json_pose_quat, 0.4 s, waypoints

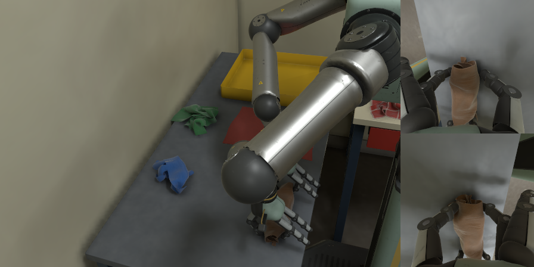R 249 91 24, -13 0 -99, -99 -1 13, 33, tips 0 -26 144, 23 99 133, 0 25 146, -23 99 133. L 247 275 25, -13 0 -99, 99 1 -13, 51, tips 0 35 145, 23 -102 129, 0 -33 146, -23 -102 129. Base. Camera 96 1051 998, 32 -72 -61, -93 -35 -7
{"right": {"position": [0.249, 0.091, 0.024], "rotation": [0.046, 0.708, -0.703, -0.049], "gripper": 0.033, "thumb": [0.000, -0.026, 0.144], "index": [0.023, 0.099, 0.133], "middle": [0.000, 0.025, 0.146], "ring": [-0.023, 0.099, 0.133]}, "left": {"position": [0.247, 0.275, 0.025], "rotation": [0.045, -0.703, -0.709, 0.046], "gripper": 0.051, "thumb": [0.000, 0.035, 0.145], "index": [0.023, -0.102, 0.129], "middle": [0.000, -0.033, 0.146], "ring": [-0.023, -0.102, 0.129]}, "base": [0.000, 0.000, 0.000]}

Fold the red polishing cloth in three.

{"right": {"position": [0.248, 0.086, 0.028], "rotation": [0.042, 0.708, -0.703, -0.048], "index": [0.023, 0.101, 0.131], "ring": [-0.023, 0.099, 0.132]}, "left": {"position": [0.247, 0.279, 0.028], "rotation": [0.044, -0.703, -0.709, 0.043], "gripper": 0.050, "thumb": [0.000, 0.034, 0.145], "index": [0.023, -0.103, 0.129]}}
